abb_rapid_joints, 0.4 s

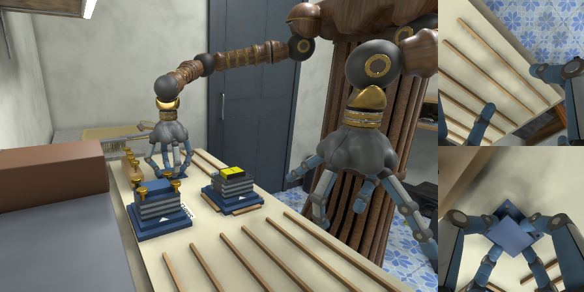R joints 31 80 -98 85 80 -81 -127, 744 -112 41, 0 0 -100, -100 -5 0, 63, tips 0 -41 179, 33 0 177, 0 42 179, -34 0 177. L joints 77 95 -105 123 86 -74 50, 531 409 115, 0 0 -100, -100 -6 0, 88, tips 0 54 179, 146 0 158, 0 -54 179, -146 0 157. Torso joints 366. Camera 951 688 391, -42 -85 -31, -90 44 2
T_ROB_R: MoveAbsJ [30.6,79.7,-98.3,85.5,80.1,-80.8,-126.7], vmax, fine, tool0;
T_ROB_R: g_MoveTo 63.0;
T_ROB_R: Set_thumb [0.0,-41.0,179.1];
T_ROB_R: Set_index [33.3,0.3,177.5];
T_ROB_R: Set_middle [-0.3,41.6,179.1];
T_ROB_R: Set_ring [-34.1,0.4,177.5];
T_ROB_L: MoveAbsJ [76.9,95.1,-105.2,123.2,85.9,-74.2,49.6], vmax, fine, tool0;
T_ROB_L: g_MoveTo 88.3;
T_ROB_L: Set_thumb [0.0,53.9,178.6];
T_ROB_L: Set_index [145.9,0.1,157.5];
T_ROB_L: Set_middle [0.2,-54.0,178.6];
T_ROB_L: Set_ring [-145.7,0.1,157.2];
Set_torso [366.3];

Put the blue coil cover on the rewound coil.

T_ROB_R: MoveAbsJ [30.6,80.8,-97.9,86.3,81.0,-81.4,-126.1], vmax, fine, tool0;
T_ROB_R: g_MoveTo 48.5;
T_ROB_R: Set_thumb [0.0,-26.7,174.0];
T_ROB_R: Set_index [19.9,-0.3,171.1];
T_ROB_R: Set_middle [-0.3,20.7,171.2];
T_ROB_R: Set_ring [-20.8,-0.8,171.6];
T_ROB_L: g_MoveTo 88.1;
T_ROB_L: Set_thumb [0.0,54.6,178.6];
T_ROB_L: Set_index [146.4,0.1,157.1];
T_ROB_L: Set_middle [0.2,-53.6,178.8];
T_ROB_L: Set_ring [-145.5,0.1,157.9];
